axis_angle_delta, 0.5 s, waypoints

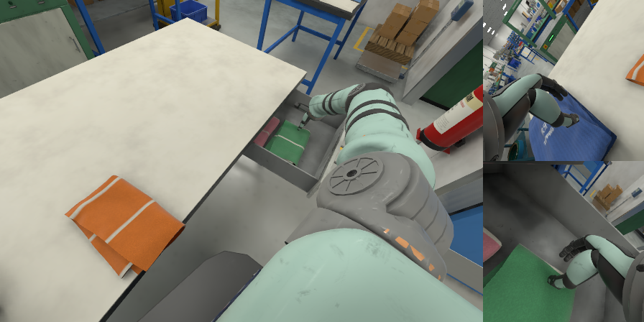R 373 -747 675, 10 17 -98, 26 -96 -14, 41, tips 13 12 104, 18 66 105, 3 66 105. L 430 238 1003, 0 0 -100, -100 0 0, 40, tips 13 -13 104, 18 -65 105, 3 -66 105. Base. Head -43 49. Camera 140 -54 1308, 34 -45 -83, -67 -73 12

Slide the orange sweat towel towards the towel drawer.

right position: -1.3 3.4 8.7; rotation: 0.49 0.73 0.47 14.1; gripper: 4.1; thumb: 0.0 0.0 0.0; index: 0.0 0.0 0.0; middle: 0.0 0.0 -0.1
left position: 0.0 0.0 0.0; gripper: 4.0; thumb: 0.0 0.0 0.0; index: 0.0 -0.1 0.1; middle: 0.0 0.0 0.0
head: 0.1 0.0
